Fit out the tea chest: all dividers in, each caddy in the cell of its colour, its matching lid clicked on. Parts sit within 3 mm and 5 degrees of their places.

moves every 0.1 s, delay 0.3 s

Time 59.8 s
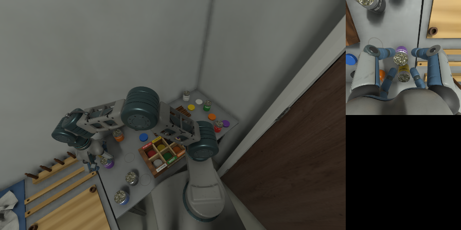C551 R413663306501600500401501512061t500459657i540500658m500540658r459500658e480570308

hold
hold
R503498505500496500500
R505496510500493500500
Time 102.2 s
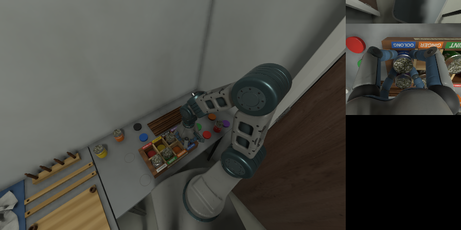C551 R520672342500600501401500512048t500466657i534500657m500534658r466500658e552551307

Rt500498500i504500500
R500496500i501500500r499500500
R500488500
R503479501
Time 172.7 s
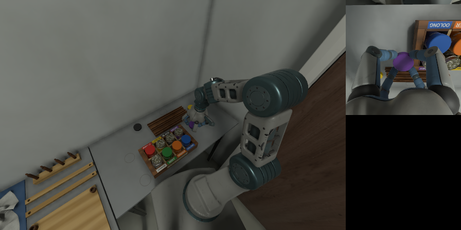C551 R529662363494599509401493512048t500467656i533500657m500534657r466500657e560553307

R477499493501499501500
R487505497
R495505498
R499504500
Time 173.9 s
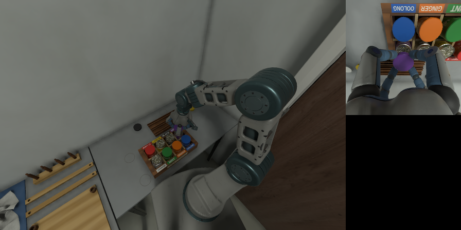C551 R509660355491599512401490511048t500467656i533500657m500534657r466500657e554552305

R497503504499500500500
R497502504495500497500
R498503503492500494500
R499504502493500494500
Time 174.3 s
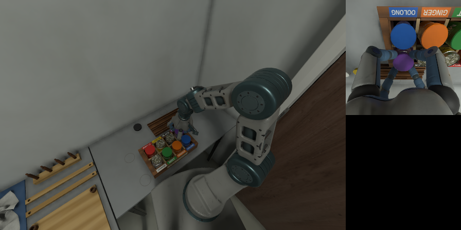C551 R510666354490599512401489511048t500467656i533500657m500534657r466500657e552553307

R499505501495500495500t500521491i465501482m500464481r536501481
R500507500
R500509500
R500508500
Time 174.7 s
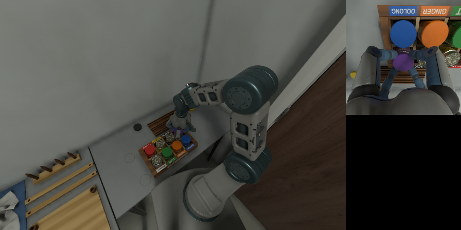C551 R510667355496600504401496512048t500467656i533500657m500534657r466500657e549555312

R500511500
R500512500499500500500
hold
R500507500
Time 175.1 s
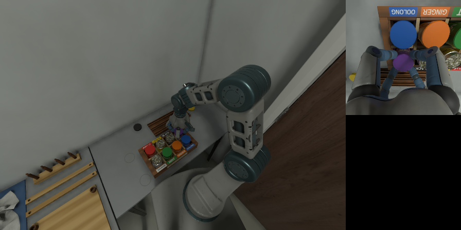C551 R509669355499600502401498512048t500467656i533500656m500534657r466500657e546556315

R501501500
R501495500
R501490500
R500488500
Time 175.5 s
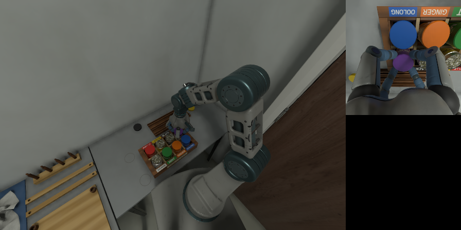C551 R509669355499600501401498512048t500466656i533500656m500533657r466500657e546556315

R500491500
R500496500
R500498500
hold
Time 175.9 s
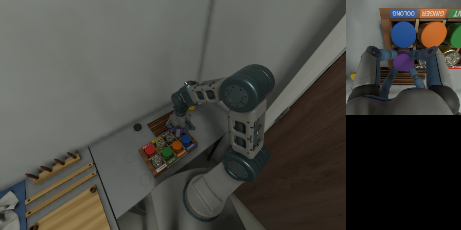C551 R510666355499600501401499512048t500466656i533500656m500533657r466500657e548555313

hold
hold
R500506500
R500511500
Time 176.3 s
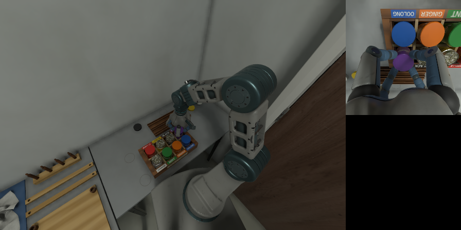C551 R510665355499600501401498512048t500466656i533500656m500533657r466500657e548554313

R500511500
R500508500t500517494i473500488m500472488r528500488
Rt500506498i490500497m500490497r510500497
R500500500t500499500i501500500m500501500r499500500
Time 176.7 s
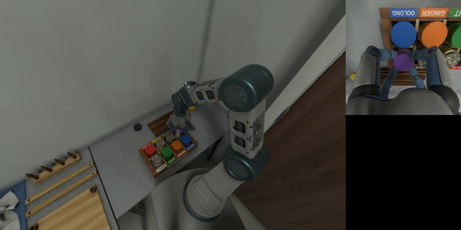C551 R510668355499600501401499512048t500466656i533500656m500533657r466500657e547555314

Rt500497500i503500500m500503500r497500500
Rt500496500i504500500m500504500r496500500
hold
hold
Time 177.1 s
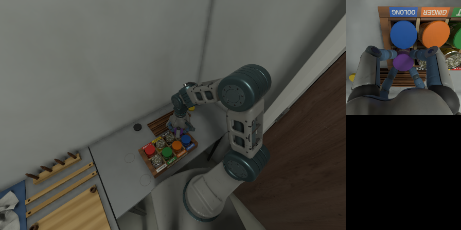C551 R510669355499600501401498512053t500464656i536500657m500536657r464500657e547555315

Rt500499501i503500500m500502500r498500500
R500496500t500498501m500502500r498500500
R501489500t500498501i503500500m500502500r498500500
R502481505m500502500
R506474514t500499500r499500500
R510476527t500498500r499500500
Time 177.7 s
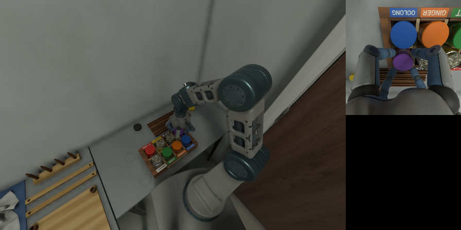C551 R510668355499600501401499512060t500460657i540500657m500540657r460500657e547555314

R515485539m500501500
R518497546i501500500m500501500r499500500
R520506549500500499500
R520512549e496519535
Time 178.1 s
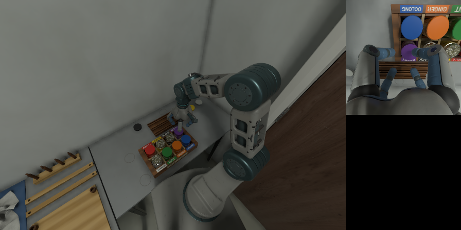C551 R512658363498600501401498512064t500459657i541500657m500541657r459500657e550554313

R519515549e498522535
R519517548500501500500
R519518548
R519519548
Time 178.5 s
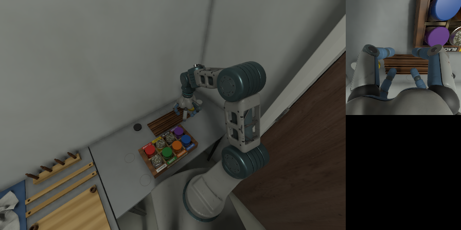C551 R520661383499600500401499512065t500458657i542500657m500542657r458500657e549558325

R519519548501500499500
R518519545
R515519540
R512517531
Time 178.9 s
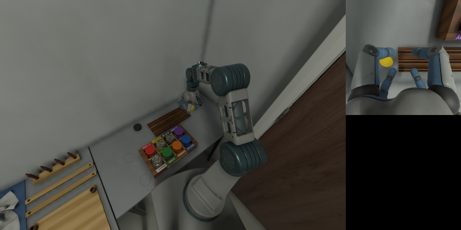C551 R528668403499600499401499512065t500458657i542500657m500542657r458500657e548568341

R507515520
R503512510
R500508504
R500505501
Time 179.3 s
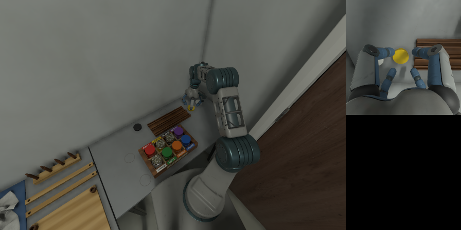C551 R533676418500600499401500512065t500458657i542500657m500542657r458500657e547579354

R500502500
hold
hold
R500506500
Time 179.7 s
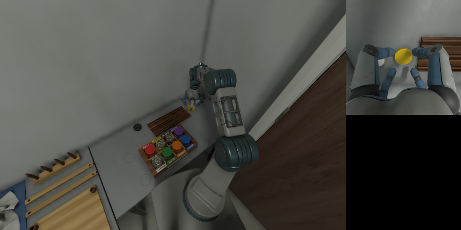C551 R534679420500600500401500512065t500458657i542500657m500542657r458500657e547582357

R500513500
R500517500
R500516500t500504500i496500500m500495500r505500500
R500511500
R500506499t500504500r505500500
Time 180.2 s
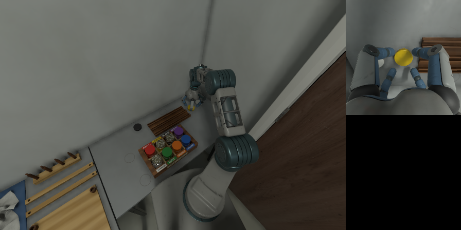C551 R534682420500600500401500512065t500458657i542500657m500542657r458500657e547583358

Rt500504500i496500500m500495500r505500500
Rt500504500i496500500m500495500r505500500
Rt500504500r505500500
Rt500499500i496500500m500500501r501500500
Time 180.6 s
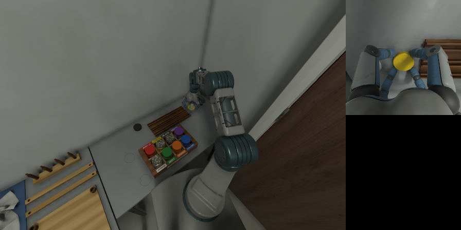C551 R534686420500600500401500512057t500462657i539500657m500538657r462500657e547585359

Rt500508497i488500496m500487495r513500495
R500497500t500517493i474500489m500473488r527500488
R499489499t500525489i464500482m500463480r537500480
R495478494i465500482m500464481r536500481
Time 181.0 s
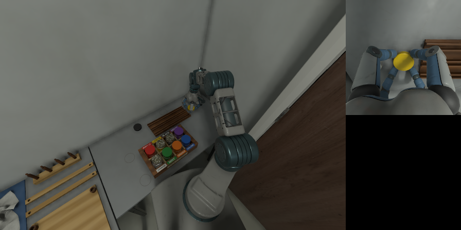C551 R534686420500600500401500512052t500464657i536500657m500536658r465500658e547585359

R490470484t500522490e501481480
R484467474501499501500e501474472
R478470464
R474476458501500501500
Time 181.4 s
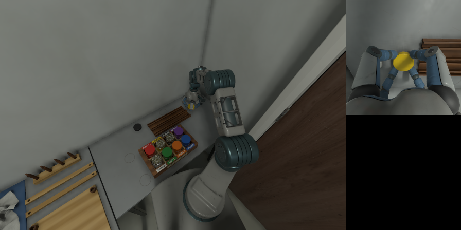C551 R533682419500600500401500512047t500467656i534500657m500533657r467500657e547582357

R471482455501500501500
R471486453501500502500
R471489453501500502500
R471490453
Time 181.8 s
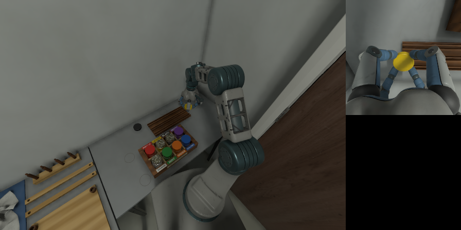C551 R525669405499600503401499512047t500467656i534500656m500533657r468500657e547570344

R470491453501500501500
R470491453501500502500
R471491453501500502500
R471491453
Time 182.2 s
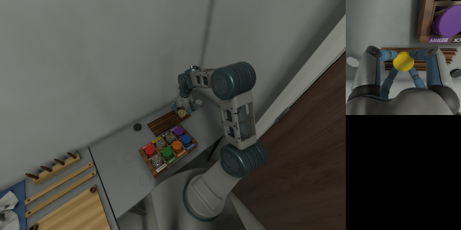C551 R513664386497600505401496512047t500467656i534500656m500533657r468500657e545561329

R470491453501499501500
R470491452501499501500
R471490453501500502500e501495477
R472492455501500502500
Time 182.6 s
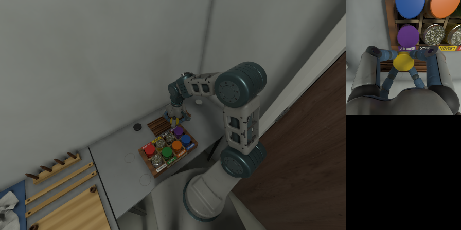C551 R502661366495600508401494512047t500467656i534500656m500533657r468500657e545555317

R474494459
R479498467500500501500
R485503478500500501500
R492506487
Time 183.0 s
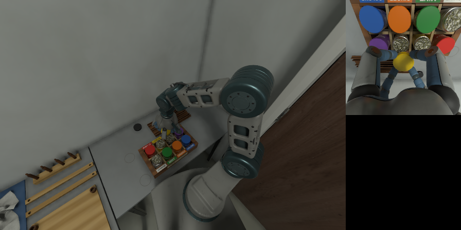C551 R490657346493599510401491512047t500467656i534500656m500533657r468500657e545552307

R497507495
hold
hold
R500500501
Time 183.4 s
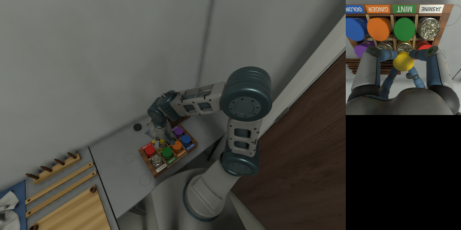C551 R484658335492599511401490512047t500467656i534500656m500533657r468500657e543552305

hold
hold
R502511497501500501500
R503520494502500501500
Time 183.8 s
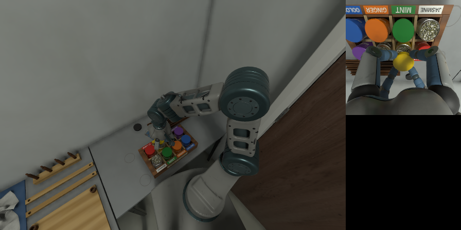C551 R484659335492599511401490512047t500467656i534500656m500533657r468500657e543552305

R503519495
R501512499501500501500t500521492i465500482
R499506502
R497503503499500500500
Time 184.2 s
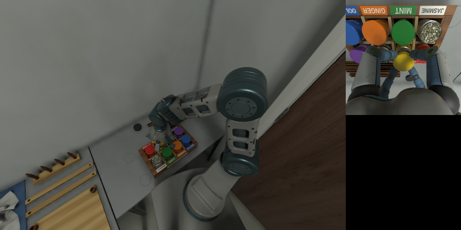C551 R484663334491599512401489511047t500467656i534500656m500533657r468500657e541553305

R497502504495499497500
R498503503492500494500
R499504502492500494500
R499506500495500496500
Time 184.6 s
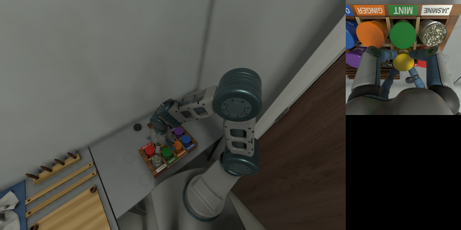C551 R484667334490599512401489511047t500466656i534500656m500533657r467500657e539554306

R500507500497500498500
R500508500499500499500
R500508500
R500510500
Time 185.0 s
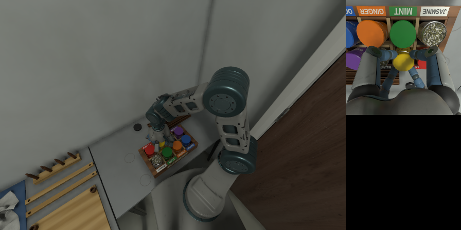C551 R483668335498600503401497512047t500466656i534500656m500533657r467500657e534556310

R500511500
Rt500522491i466500483
R500506501
R501501501
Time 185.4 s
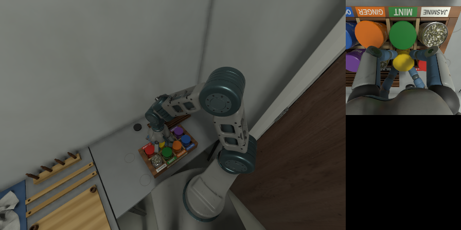C551 R483670335498600502401498512047t500466656i534500656m500533656r468500656e533556312

R501494501
R500489501
R500487500
R500491500
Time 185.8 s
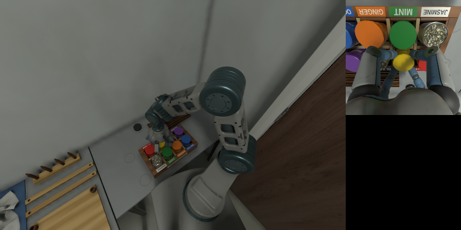C551 R484669335499600501401499512047t500466656i534500656m500533656r468500656e533556311

R500495500
hold
hold
hold
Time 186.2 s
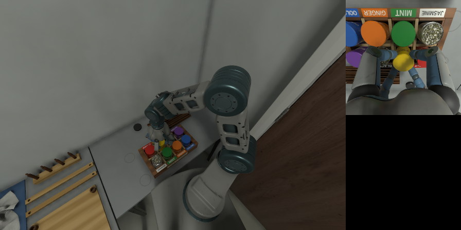C551 R483665335499600502401498512047t500466656i534500656m500533656r468500656e535555310

R500506500
R500512500
R500512500
R500508500t500517493i473500488m500473487r527500487
Rt500506498i491500497m500490497r510500497
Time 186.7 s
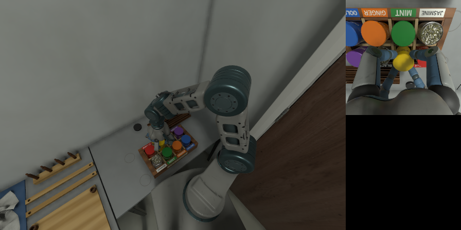C551 R484666335499600502401498512047t500466656i534500656m500533656r468500656e535555311

Rt500499500i501500500m500501500r499500500
Rt500497500i503500500m500503500r497500500
Rt500496500i504500500m500504500r496500500
hold
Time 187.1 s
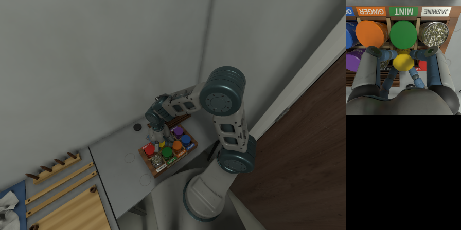C551 R484669335499600502401498512048t500466656i534500656m500533656r467500657e533556311

hold
Rt500499500i502500500m500503500r497500500
R500496500t500498501i502500501r497500501
R499489501t500498501m500503500r497500500e506500496
R494482505t500498501
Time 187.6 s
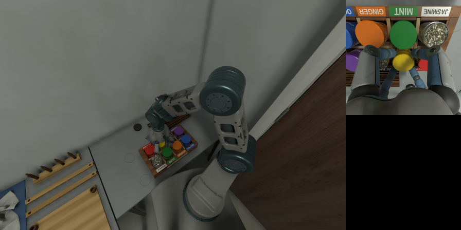C551 R484670335499600502401498512057t500461656i539500657m500538657r463500657e533556311

R488479511i501500500r498500500
R478483520t500498500i501500500m500502501r498500500
R469493529
R464503534499500499500i502500500
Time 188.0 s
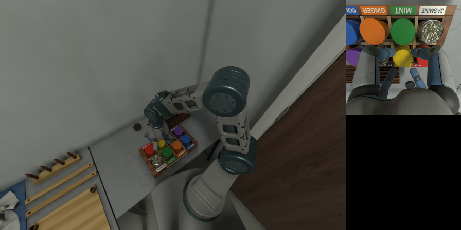C551 R482664336498600502401498512062t500459657i541500657m500541657r460500657e535555311

R462511536i501500500
R462515535
R463517534
R463518534
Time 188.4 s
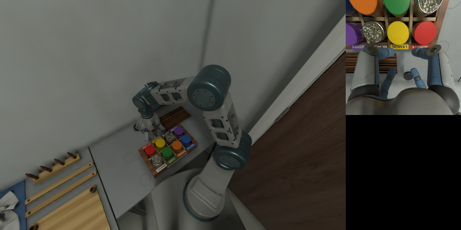C551 R469662348500600500401500512066t500458657i542500657m500542658r458500657e526558318

R463519535500500500500e465530526
R466518533
R471518529
R477517521
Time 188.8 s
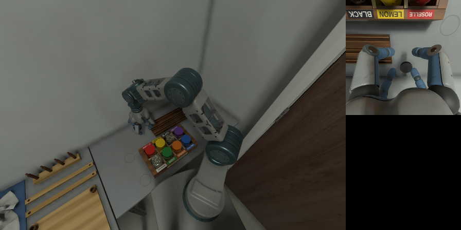C551 R453669362500600500401500512066t500458657i542500657m500542658r458500657e510568329

R485515513
R493512507
R498508503
R500504501
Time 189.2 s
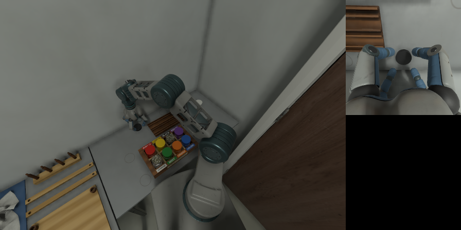C551 R441677372501600499401501512066t500458657i542500657m500542658r458500657e497579338

hold
hold
hold
R500506500
